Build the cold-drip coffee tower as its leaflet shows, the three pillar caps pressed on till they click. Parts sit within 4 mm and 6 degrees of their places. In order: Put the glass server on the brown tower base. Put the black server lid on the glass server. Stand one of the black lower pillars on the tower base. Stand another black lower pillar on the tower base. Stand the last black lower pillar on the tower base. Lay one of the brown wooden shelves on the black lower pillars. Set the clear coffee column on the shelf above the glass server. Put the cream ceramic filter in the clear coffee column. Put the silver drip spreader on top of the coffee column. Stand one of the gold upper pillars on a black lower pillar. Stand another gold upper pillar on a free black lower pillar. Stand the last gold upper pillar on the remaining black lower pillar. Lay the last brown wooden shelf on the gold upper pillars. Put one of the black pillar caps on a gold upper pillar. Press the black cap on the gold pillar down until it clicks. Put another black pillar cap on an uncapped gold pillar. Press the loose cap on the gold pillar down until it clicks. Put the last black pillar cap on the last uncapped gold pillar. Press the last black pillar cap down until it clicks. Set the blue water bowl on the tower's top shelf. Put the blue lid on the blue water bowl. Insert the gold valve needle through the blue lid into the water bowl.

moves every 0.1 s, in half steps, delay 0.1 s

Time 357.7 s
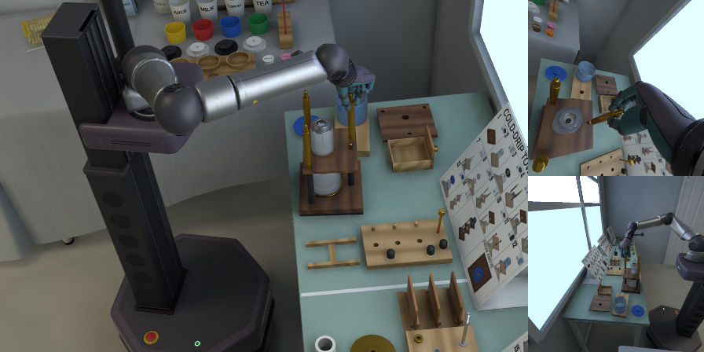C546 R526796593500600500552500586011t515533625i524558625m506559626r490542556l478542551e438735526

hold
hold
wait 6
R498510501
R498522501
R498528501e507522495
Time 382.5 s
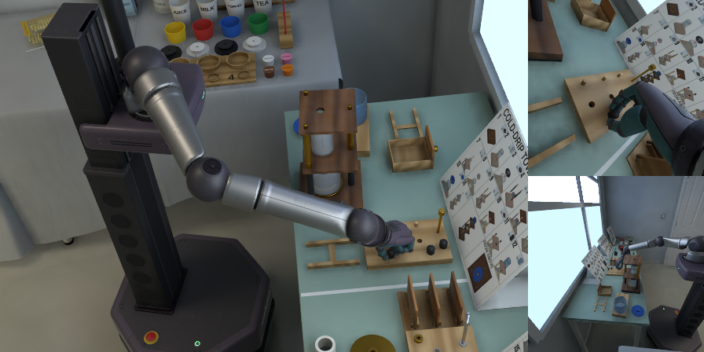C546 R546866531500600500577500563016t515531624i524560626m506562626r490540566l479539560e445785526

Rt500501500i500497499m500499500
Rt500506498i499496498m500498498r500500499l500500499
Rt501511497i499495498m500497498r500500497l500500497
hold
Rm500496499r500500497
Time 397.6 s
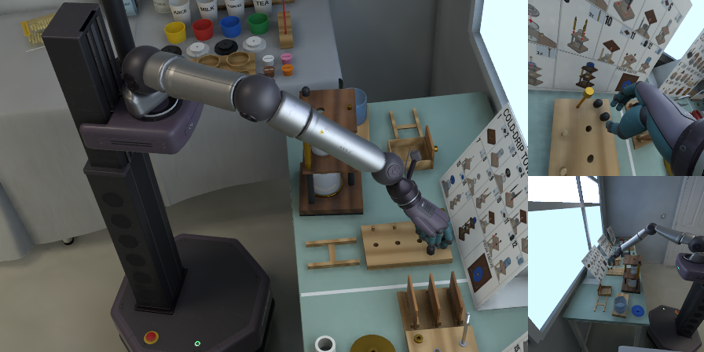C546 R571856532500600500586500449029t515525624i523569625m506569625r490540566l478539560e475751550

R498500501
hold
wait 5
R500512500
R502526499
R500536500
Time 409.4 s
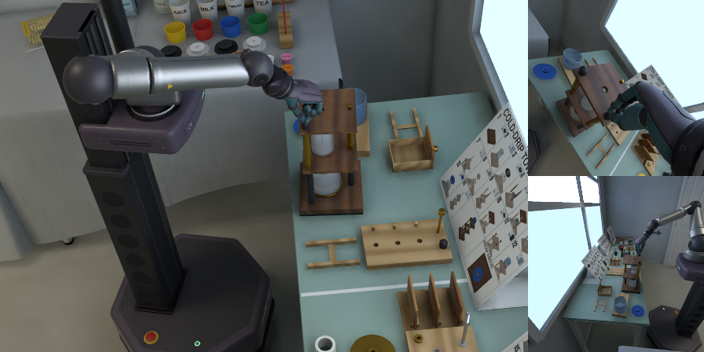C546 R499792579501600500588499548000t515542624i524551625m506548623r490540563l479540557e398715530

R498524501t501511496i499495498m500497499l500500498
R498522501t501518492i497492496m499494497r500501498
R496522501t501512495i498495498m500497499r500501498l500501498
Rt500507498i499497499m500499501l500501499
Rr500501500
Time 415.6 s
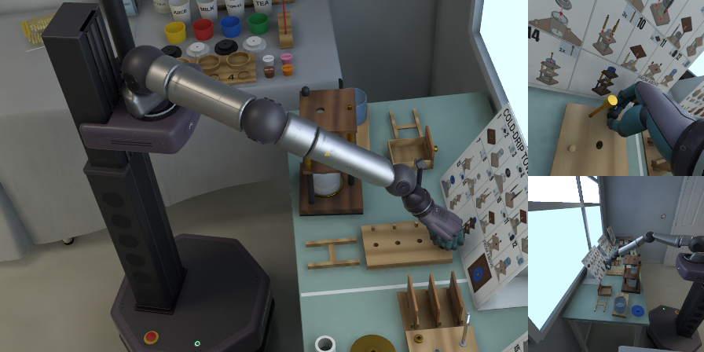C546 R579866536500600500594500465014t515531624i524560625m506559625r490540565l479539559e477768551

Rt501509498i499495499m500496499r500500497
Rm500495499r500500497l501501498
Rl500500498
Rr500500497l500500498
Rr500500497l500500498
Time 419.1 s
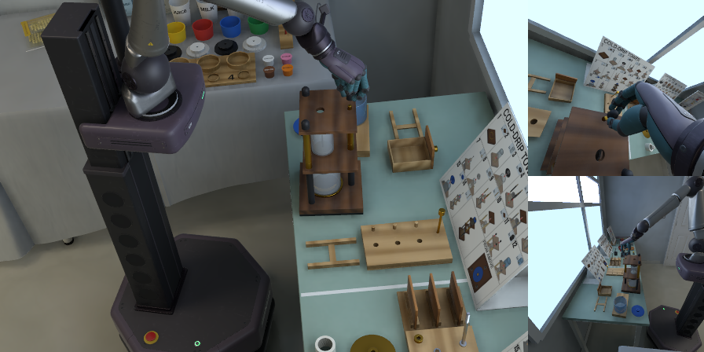C546 R527789593500600500594500465012t515532624i524559626m506559626r490542556l478542551e432685580

hold
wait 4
R497498497
hold
hold
hold
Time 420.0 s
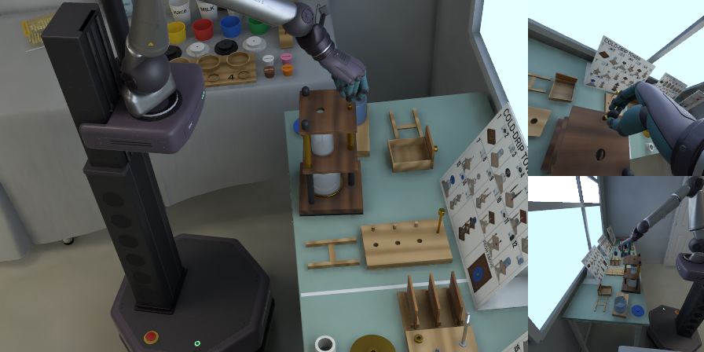C546 R527789593500600500594500465012t515532624i524559626m506559626r490542556l478542551e431685580

Rt499508498i500496499r499501499
hold
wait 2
Rt500507498i499497499
R497500499t500505498i499498499m500497498r500500501
R497510499l501500501
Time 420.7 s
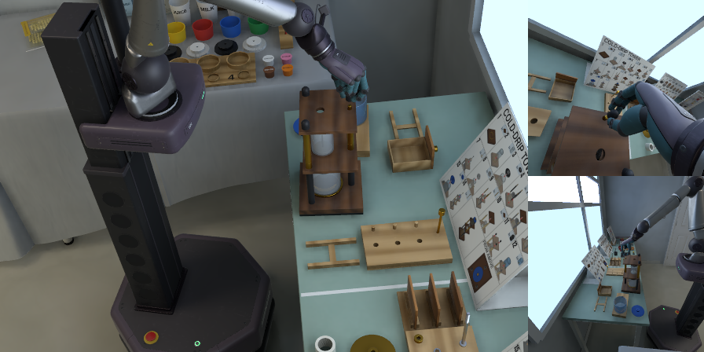C546 R527789593500600500594500465012t515532624i524559626m506559626r489543556l478542551e431685580

R497520497r500499502l501499501
R497524497t501506499l501499501
R497522499
R497518499
R497516499
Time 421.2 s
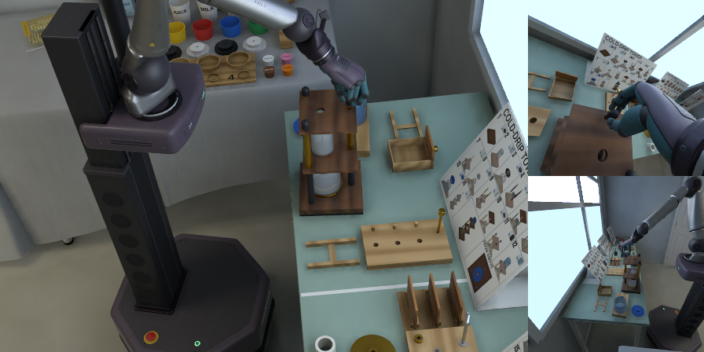C546 R527793593500600500594500465013t515531624i524559625m506559625r490542558l479541552e434686580

R497512499
hold
hold
hold
R497502497502500499500
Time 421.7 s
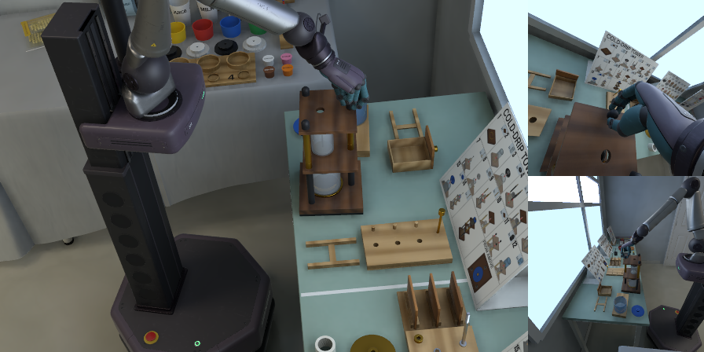C546 R527795593500600500594500465013t515531624i524559625m506559625r490542558l479541552e435686579

R495506498504500499500t500504499m500498499
Rt500501500i500499500m500499500
Rt500499500i500501500m500501500
Rt500497500i500503500m500503500
Rt500495500i500505500m500505500
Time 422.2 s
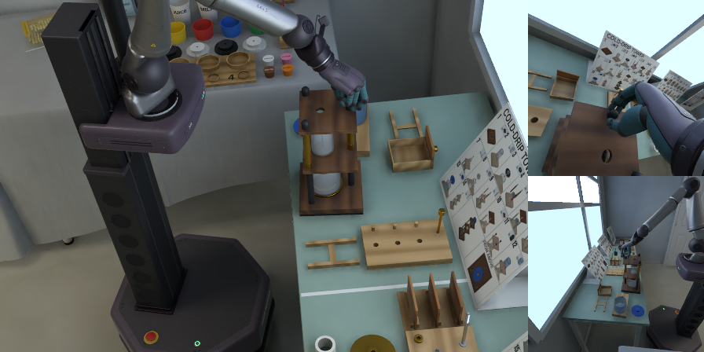C546 R526796593501600502594500465016t515530624i524561626m507560625r490542558l479541552e435686579

Rt500495500i500507500m500507500r500500502l500500502
Rt500499500i500505500l500499503
Rr500499506
Rt500501500
Rr500499505l500500502
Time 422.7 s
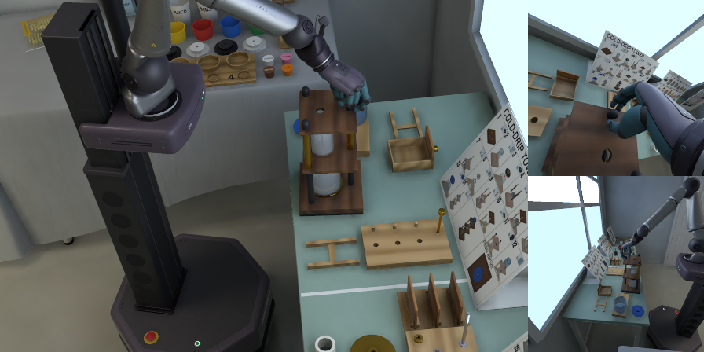C546 R526796593501600502594500465026t515527624i524567626m507567625r490541563l478540555e435686579

Rr500500502
Rr500500502
Rl501500502
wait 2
R497486499l500500501
R498472501498500501500
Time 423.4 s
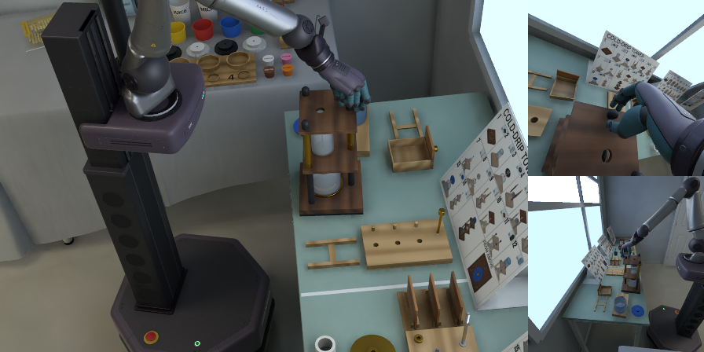C546 R526796593501600502594500465026t515527624i524567626m507567625r490541566l479540558e435686579

R498464501
R496466501496500501500l501499501
hold
R497488499
hold
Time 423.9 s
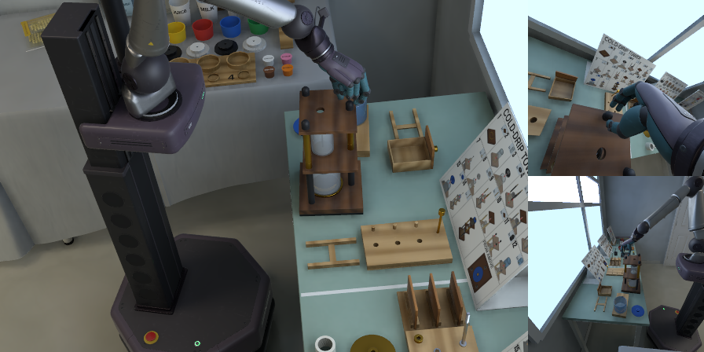C546 R526790593500600500594500465026t515527624i524567626m507567625r490541566l479539560e432685580

Rt500505500i500494500m500495500
hold
Rt500505500i500494500m500495500
Rt500505500i500494500m500495500
Rt500504500i500494500m500495500
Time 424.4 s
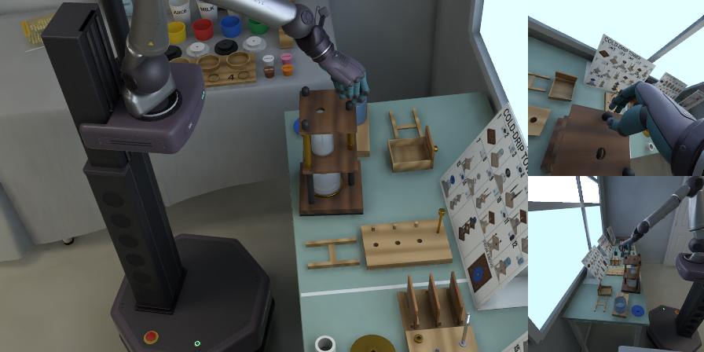C546 R526790593500600500594500465014t515532624i524560626m507561625r490541566l479539560e432685580

Rt500504500i499494500m500495500
Rt500505500i499493500m500495500
Rt500505500i500494500m500495500
Rt500505500m500495500
Rt500505500m500496500
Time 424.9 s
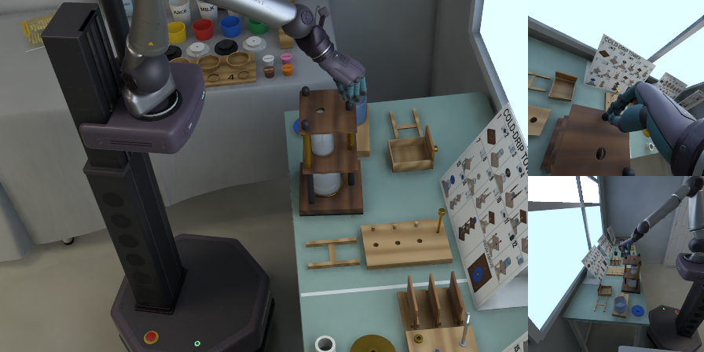C546 R526790593500600500594500465000t516539625i524551626m507553625r490541566l479539560e432685580

R497500499t500504499i499497499m500498499
R497506499t500509497i498495498m499496498r500500498l500501498
R497512499t501514495i498493497m499493497r500500497l500500497
R498518501t501510497i499495498m499495498r500500497l501500497
R498518501t501503499i500498499m500499500r500500497l501501497
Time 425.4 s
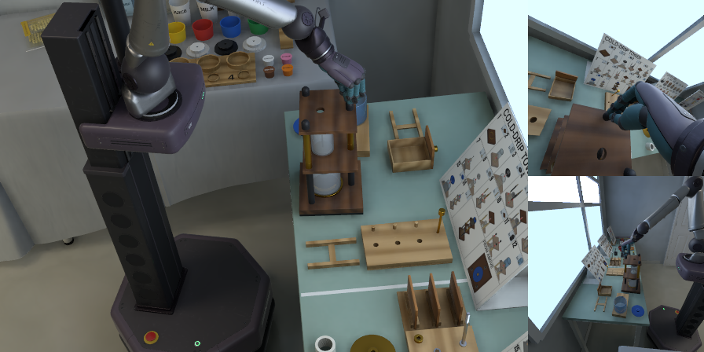C546 R527792593500600500594500465000t515543624i524550625m506549624r490540564l479539557e433685580

R496522499t501506498i499494498m500499499r500500497l501501498
R495526498l500501498
R496524499m500499500r500501499
Rl500500501
hold
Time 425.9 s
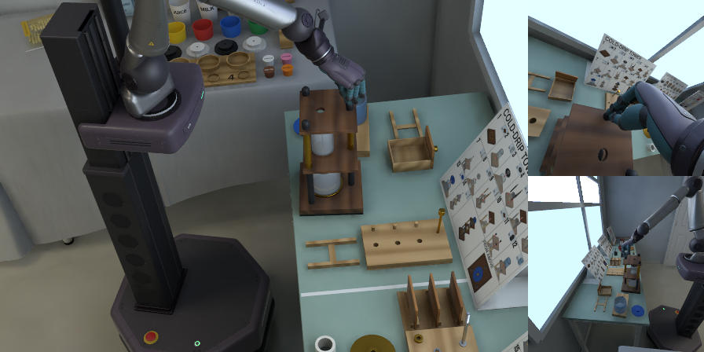C546 R527792593501600500594499465000t515542624i525548625m506549623r490541561l479540555e434685580

R495524498
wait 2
R496502501
R496480508501498502500t501506498i498496499m500499501r500500501e484496497
R500456525500492500500t500492502i501510503m501513505l500500501e475490500
R501438546500486500500t500466503i503534504m501532505r500500502l500499502e472488504
R502448565500480500500t500450500i503551501m501550501r500500502l500499503e485492505
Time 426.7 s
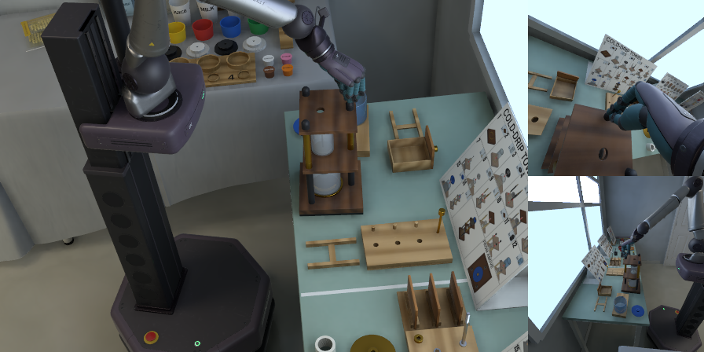C546 R527789596500600500594500467001t515538625i525552626m506556627r490541562l479540556e431684581

R502476578500476500500t500456496i499542498m500539498r500500502e505500502
R505514587500470500500i497529495m499526496r500500502
R508546595502466499500
R507570597502464499500r500499501
R506584595502464499500i499503499r500499501
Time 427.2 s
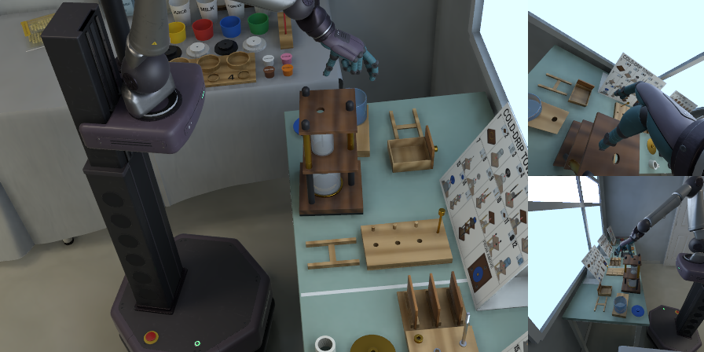C546 R528787611500600499599500484096t515489623i524603625m506605626r490541565l478539559e434685581

R506590594500464500500e589542511
R505594592500464500500t500499500e592548514
R504594590500464500500e593554518
R504594590502466499500e593560522
R504594588501466497500e591568523
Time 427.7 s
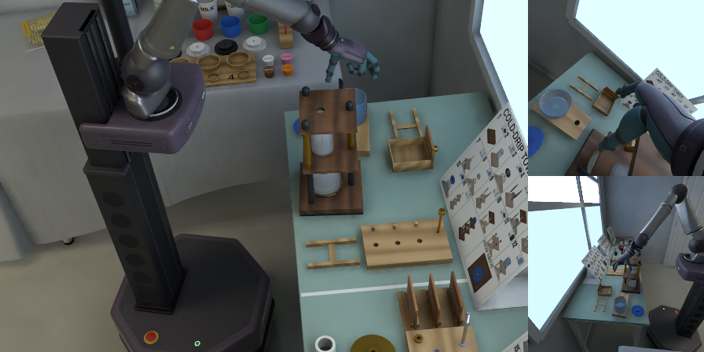C546 R530808634499600499599501514096t515488623i524606624m506606625r490540566l478539559e457697584

R506594589501466497500
R505594587501466497500
R505594587502466499500
R505590579500468500500
R503584569500472500500
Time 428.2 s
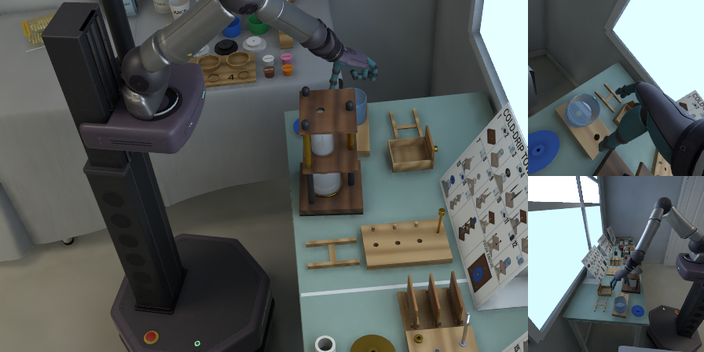C546 R532829653500600500592500539096t515488623i524606624m506606625r490540566l478539559e475714590

R501570546499482498500
R501556527501490497500
R500532511
R499514503502498499500
hold
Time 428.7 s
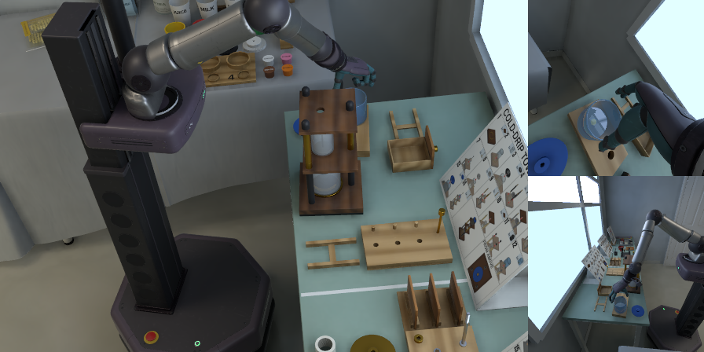C546 R533842661500600500588500548096t515488623i524606624m506606625r490540566l478539559e483726591

hold
hold
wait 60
R495518498
R490538497
R490548497
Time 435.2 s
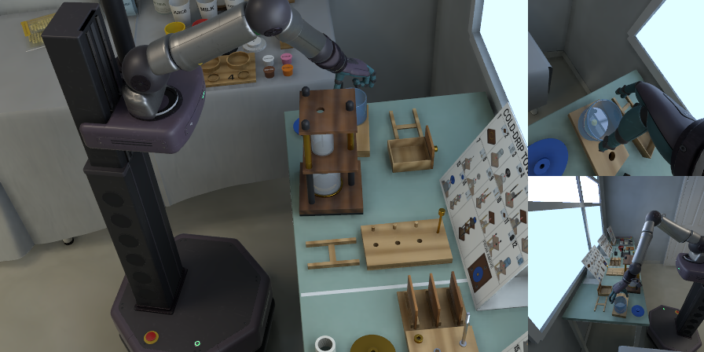C546 R532844661500600500587500549096t515488623i524606624m506606625r490540566l478539559e484728591

R493542498
R496526499
R497512499
hold
Rt500510502i500495501m500495500
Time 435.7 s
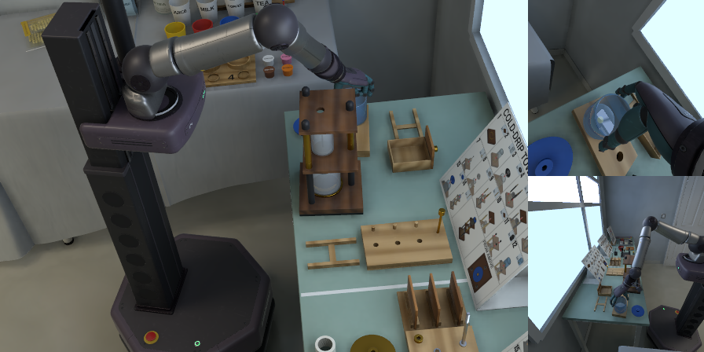C546 R532851661500600500587500549096t515488623i524606624m506606625r490540566l478539559e486734589

hold
Rt500509501i500494501m500495500
Rt500500501i500495500m500495500
Ri501500500m500495500
Rt500499500i500501500m500495500
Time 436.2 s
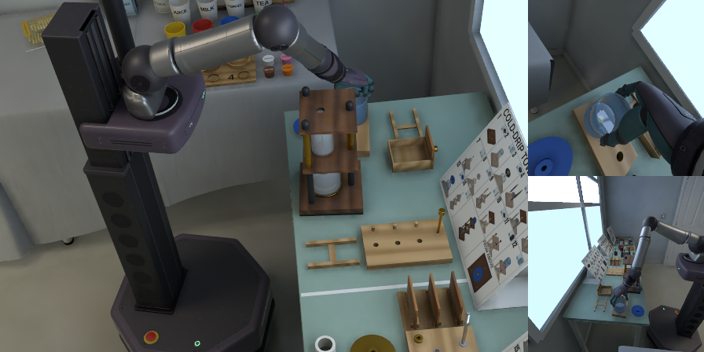C546 R532851661500600500587500549090t515494624i524599625m506599625r490540566l478539559e486735589

Rt500503501i500498501m500499500
Rt500511502i499493501m500496500r500500498l501500499
Rt500519502i499490501m500492500r500500497l501500497
Rt500521502i499490501m500490500
Rr500500497l501500497
Rt500517502i500490502m500490500r500500497l501500498
